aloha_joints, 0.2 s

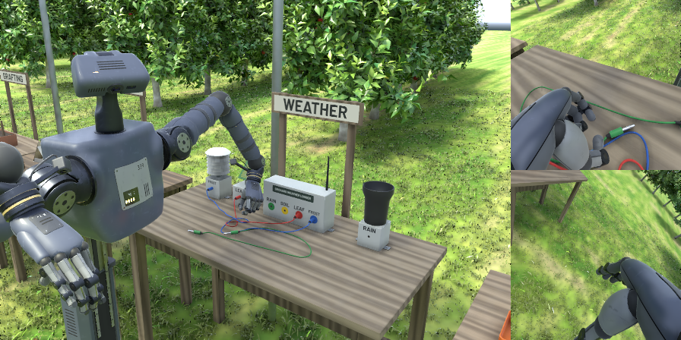R joints -20 78 63 123 87 -98 23, 375 -436 399, 0 0 -100, 100 0 0, 96, tips 15 -12 123, 21 106 124, 4 106 125, -13 107 122, -28 104 102. L joints 15 107 -89 81 -2 67 60, 134 561 80, -29 -29 -91, -70 72 0, 13, tips 17 -27 106, 17 -67 108, 7 -43 74, -10 -40 66, -22 -39 59. Torso joints 785. Base. Camera 914 -845 807, -43 84 -32, 89 46 0
[0.264, 1.867, -1.545, 1.412, -0.026, 1.175, 1.053, 0.14, 0.017, -0.027, 0.106, 0.017, -0.067, 0.108, 0.007, -0.043, 0.074, -0.010, -0.040, 0.066, -0.022, -0.039, 0.059, -0.348, 1.369, 1.092, 2.145, 1.527, -1.704, 0.396, 1.00, 0.015, -0.012, 0.123, 0.021, 0.106, 0.124, 0.004, 0.106, 0.125, -0.013, 0.107, 0.122, -0.028, 0.104, 0.102, 0.785, 0.000, 0.000, 0.000]

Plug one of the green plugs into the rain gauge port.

[0.258, 1.780, -1.564, 1.343, -0.011, 1.156, 1.027, 0.13, 0.017, -0.027, 0.106, 0.017, -0.067, 0.108, 0.007, -0.044, 0.073, -0.010, -0.040, 0.065, -0.021, -0.039, 0.059, -0.348, 1.367, 1.092, 2.145, 1.526, -1.705, 0.395, 1.00, 0.015, -0.012, 0.123, 0.021, 0.106, 0.124, 0.004, 0.106, 0.125, -0.013, 0.107, 0.122, -0.028, 0.104, 0.102, 0.785, 0.000, 0.000, 0.000]
